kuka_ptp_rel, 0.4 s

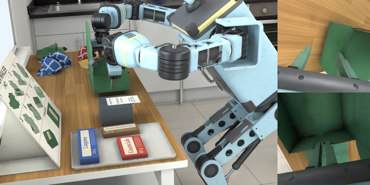R joints 139 46 -100 105 98 -87 -33, 527 -226 73, 2 1 -100, 100 2 2, 10. L joints 127 40 -87 107 102 -63 66, 521 66 82, 6 -53 -85, 2 -85 53, 61. Torso joints 258. Base. Camera 667 1635 570, -15 -93 -33, -98 17 -5

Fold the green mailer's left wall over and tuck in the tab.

R: PTP_REL {A1 0.60, A2 0.23, A3 0.32, A4 0.23, A5 0.35, A6 -0.47, A7 0.03}
R: GRIP(12.5)
L: PTP_REL {A1 5.71, A2 -5.86, A3 -5.17, A4 4.00, A5 -12.37, A6 1.94, A7 15.22}
L: GRIP(40.2)
SET_torso({t1 -4.6})
SET_base({forward 0.0, left 0.3, turn_left 0.05})
